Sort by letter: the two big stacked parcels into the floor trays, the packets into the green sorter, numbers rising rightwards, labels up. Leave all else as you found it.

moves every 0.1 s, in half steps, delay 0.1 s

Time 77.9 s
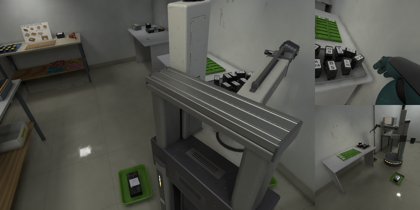C534 R663635521485597518543490590093t515472612i521621608m504623612r487623608l471617586e646596468

R502468501e500466500
R503474499e500472500
R503480499
R503488499e500488500
hold
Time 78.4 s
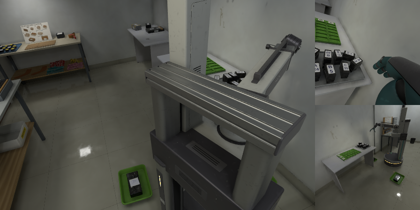C534 R663628521485597518543490590093t515472612i521621608m504623612r487623608l471617586e645587468

hold
hold
hold
hold
B498500498
B493500495
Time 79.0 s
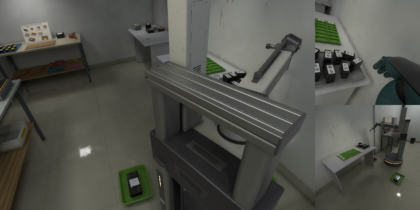C534 R663627521485597518543490590093t515472612i521621608m504623612r487623608l471617586e645587468

B488501491
B484502488
B479502485
R500498500 B474502481
B470502477
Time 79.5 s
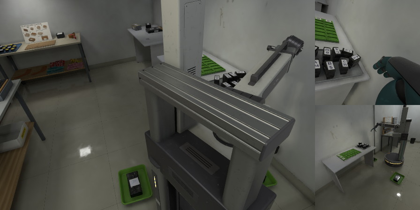C534 R662628512486597518547490588093t515472612i521621608m504623612r487623608l471617586e643587462

B466503474
B462504471
B457504467
B453505464
B449505462
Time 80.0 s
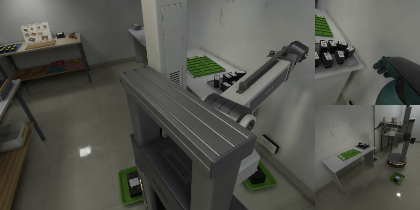C534 R658627490488597520556490582093t515472612i521621608m504623612r487623608l471617586e633587443

B446506460
B444506457
B440507454
B437507452
B435507451
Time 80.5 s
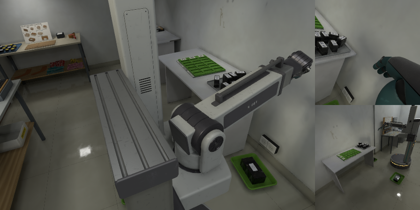C534 R647627458491597522569490572093t515472612i521621608m504623612r487623608l471617586e616587416

B433507449
B430508447
B429509446
B428509445
B427508445
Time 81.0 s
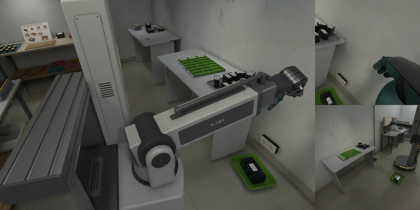C534 R626627422496597523582490557093t515472612i521621608m504623612r487623608l471617586e588587388

B425509443
B425509443
B425509443
B425509443
B425509443
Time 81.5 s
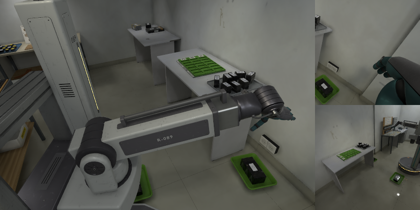C534 R597627389501597524592490538093t515472612i521621608m504623612r487623608l471617586e553587363

B427508445
B427508445
B429509446
B431509447
B433508449
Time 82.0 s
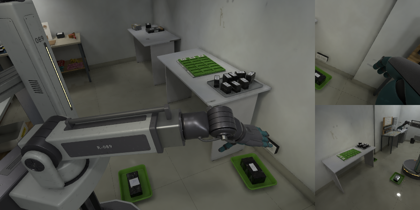C534 R562627363506597523598490518093t515472612i521621608m504623612r487623608l471617586e513587347

B435507451
B437507453
B440506454
B443506456
B446506459
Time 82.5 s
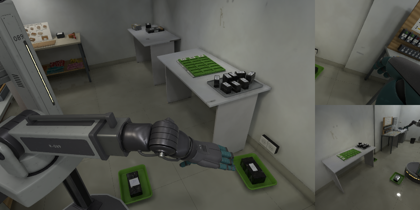C534 R528627347510597521600490500093t515472612i521621608m504623612r487623608l471617586e476587340

B449505462
B453505465
B458504468
B461504470
B465503474
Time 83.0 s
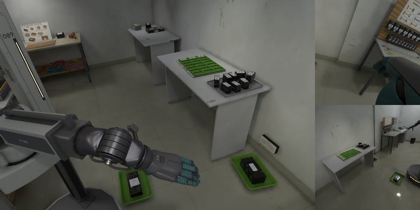C534 R501627339512597520599490487093t515472612i521621608m504623612r487623608l471617586e448587339

B470503477
B475502480
B479502484
B483501488
B488501491
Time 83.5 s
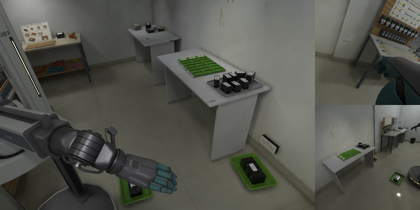C534 R486627336514597519597490479093t515472612i521621608m504623612r487623608l471617586e431587340

B493500495
hold
hold
hold
hold
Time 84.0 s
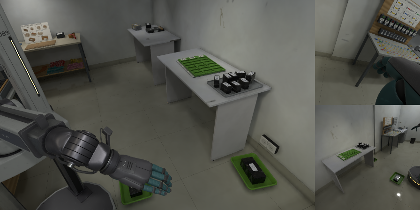C534 R483627336514597519597490478093t515472612i521621608m504623612r487623608l471617586e428587341

hold
B498501499
B494503498
B489505496
B484507494
B479510492
